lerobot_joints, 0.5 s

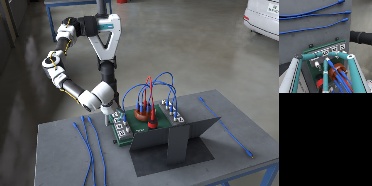R joints 75 21 -81 54 -82 99 70, 551 -42 132, -40 17 -90, -72 55 42, 23, tips 0 -18 199, 16 9 199, -16 10 199. Torso joints 437. Base. Camera 1531 -144 935, -82 21 -54, 25 97 -1
{"j1.pos": 75.3, "j2.pos": 20.8, "j3.pos": -81.0, "j4.pos": 54.5, "j5.pos": -82.4, "j6.pos": 98.7, "j7.pos": 70.0, "grip.pos": 13, "thumb_x.pos": 0.0, "thumb_y.pos": -17.8, "thumb_z.pos": 199.4, "index_x.pos": 15.5, "index_y.pos": 9.0, "index_z.pos": 199.1, "middle_x.pos": -15.7, "middle_y.pos": 9.6, "middle_z.pos": 199.4, "t1.pos": 436.8, "forward.pos": 0.0, "left.pos": 0.0, "turn_left.pos": 0.0}

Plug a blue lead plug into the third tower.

{"j1.pos": 70.5, "j2.pos": 29.8, "j3.pos": -85.4, "j4.pos": 62.4, "j5.pos": -81.9, "j6.pos": 104.9, "j7.pos": 80.5, "grip.pos": 14, "thumb_x.pos": 0.0, "thumb_y.pos": -18.0, "thumb_z.pos": 199.5, "index_x.pos": 15.5, "index_y.pos": 9.1, "index_z.pos": 199.0, "middle_x.pos": -15.0, "middle_y.pos": 9.8, "middle_z.pos": 199.2, "t1.pos": 436.8, "forward.pos": -0.1, "left.pos": -0.2, "turn_left.pos": 0.0}
